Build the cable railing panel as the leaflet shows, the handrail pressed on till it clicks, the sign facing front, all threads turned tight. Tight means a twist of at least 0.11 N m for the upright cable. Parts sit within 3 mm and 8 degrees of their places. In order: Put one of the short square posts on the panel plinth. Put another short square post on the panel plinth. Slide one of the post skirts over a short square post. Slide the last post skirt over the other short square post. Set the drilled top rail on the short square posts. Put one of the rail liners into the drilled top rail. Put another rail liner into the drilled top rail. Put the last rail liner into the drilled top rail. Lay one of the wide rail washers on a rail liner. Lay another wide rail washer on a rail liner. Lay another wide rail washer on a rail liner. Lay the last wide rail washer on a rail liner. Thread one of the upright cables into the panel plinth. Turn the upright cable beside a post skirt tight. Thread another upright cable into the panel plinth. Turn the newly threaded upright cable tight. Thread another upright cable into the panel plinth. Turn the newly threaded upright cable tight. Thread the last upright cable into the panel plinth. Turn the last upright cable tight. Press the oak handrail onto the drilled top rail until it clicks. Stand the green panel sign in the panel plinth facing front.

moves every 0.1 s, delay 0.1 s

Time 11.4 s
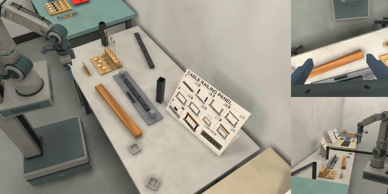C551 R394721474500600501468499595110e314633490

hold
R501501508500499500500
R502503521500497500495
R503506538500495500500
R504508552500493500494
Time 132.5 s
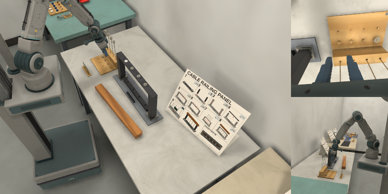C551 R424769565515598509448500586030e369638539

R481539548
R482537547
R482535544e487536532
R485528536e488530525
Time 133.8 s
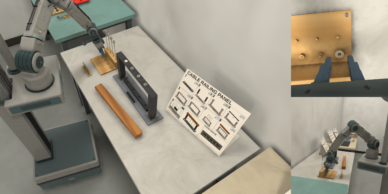C551 R412793594514599510448499586032e362663562

R500514500
R500512500
R500507499
hold
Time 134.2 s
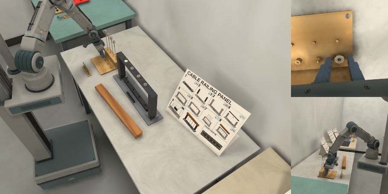C551 R412798594514599509448499586032e364666564

hold
R500500500500500500482
R500500500
hold
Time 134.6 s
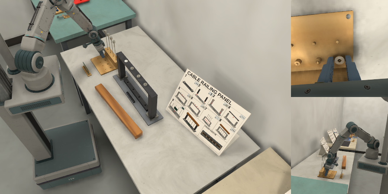C551 R412798594514599509448499586020e364667564

hold
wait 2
R500490500
R501478498
R503467490
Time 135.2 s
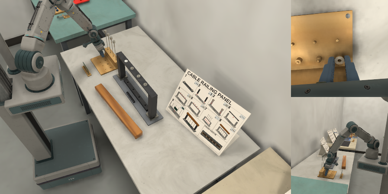C551 R412796594514599510448499586020e364666563

R507461480
R510456469
R513453462
R515453458
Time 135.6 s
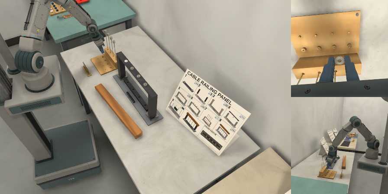C551 R415779584514598510448499586020e362653555

R516454458
R518455458e495469467
R521456457
R525460456
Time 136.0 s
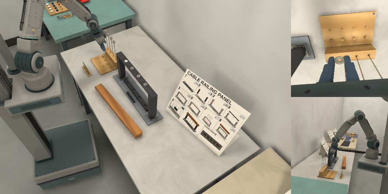C551 R422760567514598510448498586020e362637540

R529464455499500499500
R533469454
R536474454
R541482454e520498484
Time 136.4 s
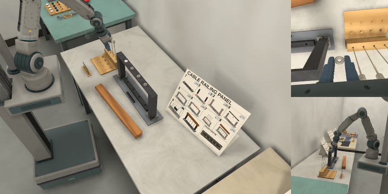C551 R435745548515598510448499585020e364629526

R544490455500500501500e526504490
R546498459
R546505463
R538508472
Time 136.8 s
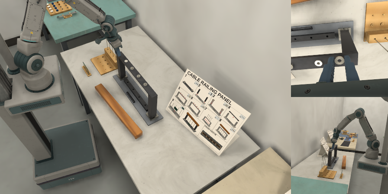C551 R453742531514599510448498585020e375630521

R527507481
R513503491
hold
hold
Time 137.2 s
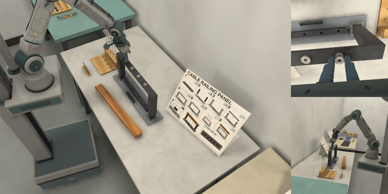C551 R463744524514598510448498585020e385634520

hold
R500503500
R500507500
R500508500500500499500
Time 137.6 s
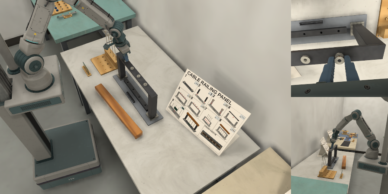C551 R463745524514598510448499585020e385634520

R500506501
R500504500
R500504500
hold
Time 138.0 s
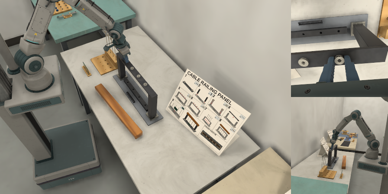C551 R463747524515598510448499585020e386635520

hold
R500501500500500500508
hold
R500501500500500500510
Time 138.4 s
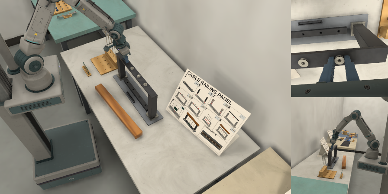C551 R463747524515598510448499585020e386635520

R500501500500500500509
hold
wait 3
R499488501
R498476504
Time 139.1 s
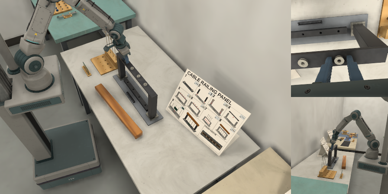C551 R463748524515598510448499585029e386635520

R493467519499500501500
R487468535499500502503e475493512
R481477549498500503500
R476489554497500504504
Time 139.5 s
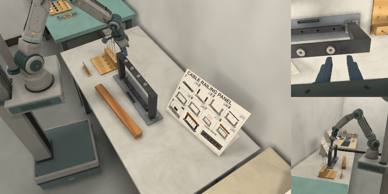C551 R460736531514599510448499585029e378631521

R474500555497500506500
R474507555497500507500
R474512553496500507500
R475514549496500506503e492517529
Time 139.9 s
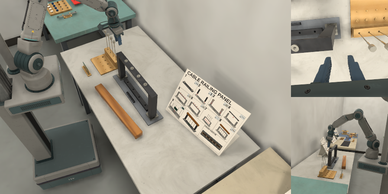C551 R449734554506600505448499586033e372634531

R479514538498500504500e494515524
R485511526499500503500
R492506512
R498502504
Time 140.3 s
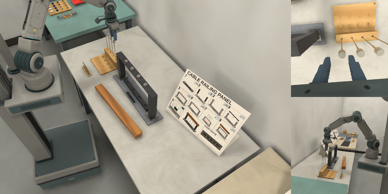C551 R440740570500600501448499586036e369640541

hold
hold
R500500500
hold
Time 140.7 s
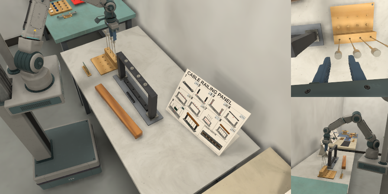C551 R440740571499600501448499586036e369640541

R500504499500500500497
R501512498501500501500
R502518498501500501497
R502519498
R500514499
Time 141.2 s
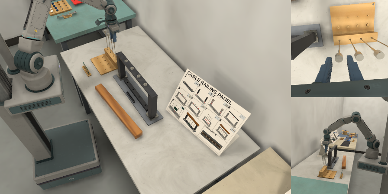C551 R440745571498600502448498586030e371642542

hold
R500501500
hold
R500500500500500500477
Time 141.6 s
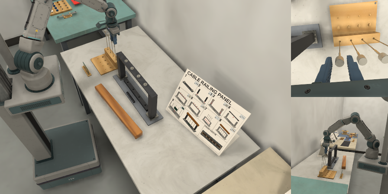C551 R440748571498600502448498586030e372643543

hold
hold
hold
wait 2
R500487500
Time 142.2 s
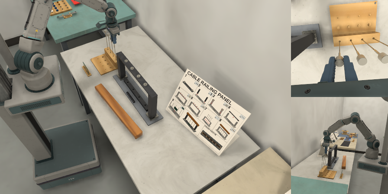C551 R440748571498600502448498586016e372643543

R501471500
R501452499
R503442497500497500500e488482483
R514441488500484500500e498484479
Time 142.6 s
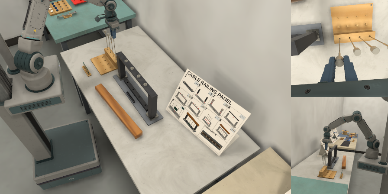C551 R441734571498600502448497585016e370639539

R525447477500470500500e510488476
R535454467500461500500
R537459462500458500500
R537463458500459500500
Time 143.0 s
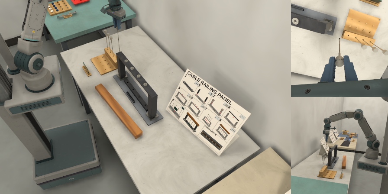C551 R452713560498600502416498555016e373633529

R537468455499463500500
R536473450499467500500
R534477447500470500500e521501480
R531479444501469499500e520501478
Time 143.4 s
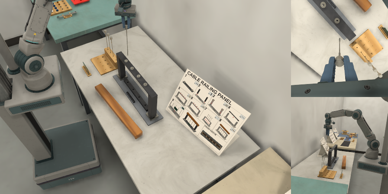C551 R467700541498600500400498506016e383633519

R529479443500465499500
R526481441500459500500
R525483440500455500500
R523487438500454500500
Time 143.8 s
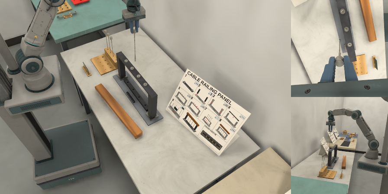C551 R479691517498600500411499454016e392634509

R520491437500455500500
R517498437500458500500e517506472
R515503440501463500500e515507474
R510506454500473500500e511506479
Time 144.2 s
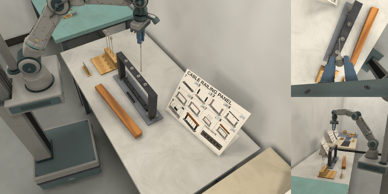C551 R488689491499600500455500411016e400636496

R506506469500482499500e506503478
R503504481500488499500e502500476
R502501491e501500483
Re501500493
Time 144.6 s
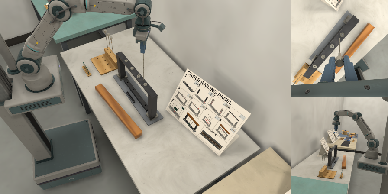C551 R490691479499600500479500402016e404638487

hold
hold
R502501494
R505503490e506504491
